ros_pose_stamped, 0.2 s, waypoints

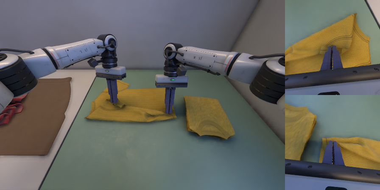R 476 -101 838, -42 -2 -91, -6 100 0, 3. L 516 165 850, -33 -1 -94, 28 95 -11, 4. Base. Head 3 45. Camera 151 4 1260, 71 4 -71, 5 -100 0
right_pose: {position: {x: 0.4760, y: -0.1014, z: 0.8377}, orientation: {x: 0.028, y: -0.976, z: 0.006, w: 0.217}}
right_gripper: {position: 0.0032}
left_pose: {position: {x: 0.5156, y: 0.1655, z: 0.8504}, orientation: {x: -0.148, y: -0.975, z: 0.031, w: 0.164}}
left_gripper: {position: 0.0036}
base: {forward: 0.0000, left: 0.0000, turn_left: 0.000}
head: {pan: 0.052, tilt: 0.787}

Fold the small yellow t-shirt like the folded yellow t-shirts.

right_pose: {position: {x: 0.4741, y: -0.1021, z: 0.8455}, orientation: {x: 0.027, y: -0.974, z: 0.007, w: 0.226}}
right_gripper: {position: 0.0000}
left_pose: {position: {x: 0.5092, y: 0.1656, z: 0.8675}, orientation: {x: -0.134, y: -0.975, z: 0.031, w: 0.172}}
left_gripper: {position: 0.0000}
head: {pan: 0.053, tilt: 0.788}
